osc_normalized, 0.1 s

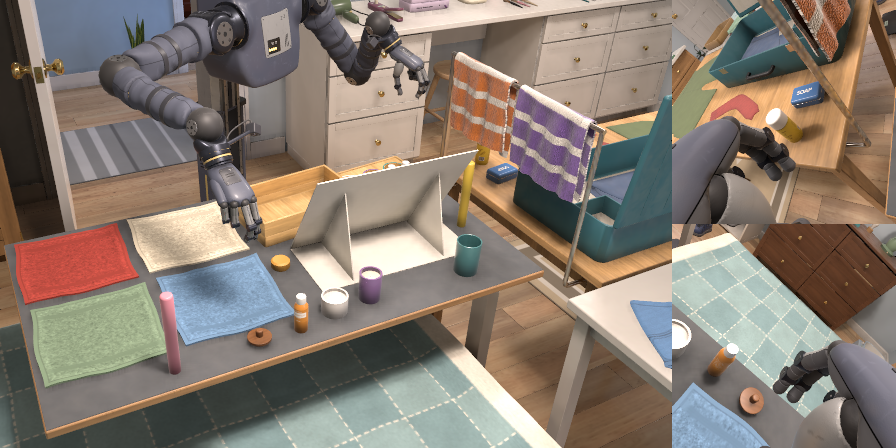R 505 -647 212, 4 -1 -100, 92 -38 4, 47, tips 15 15 124, 24 77 125, 6 78 125, -10 40 66, -21 39 60. L 429 250 203, 8 1 -100, -98 -17 -8, 42, tips 15 -18 124, 24 -75 125, 6 -75 125, -10 -40 66, -21 -39 59. Base. Camera 1303 -1604 1004, -44 73 -53, 85 53 3

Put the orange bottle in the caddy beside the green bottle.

[0.090, 0.005, -0.040, 0.000, 0.005, -0.031, 0.03, 0.000, 0.000, 0.000, 0.000, 0.000, 0.000, 0.000, 0.000, 0.000, 0.000, 0.000, 0.000, 0.000, 0.000, 0.000, 0.000, 0.000, 0.000, 0.000, 0.000, 0.000, 0.13, 0.000, 0.000, 0.000, 0.000, 0.000, 0.000, 0.000, 0.000, 0.000, 0.000, 0.000, 0.000, 0.000, 0.000, 0.000, 0.000, 0.000, 0.000]
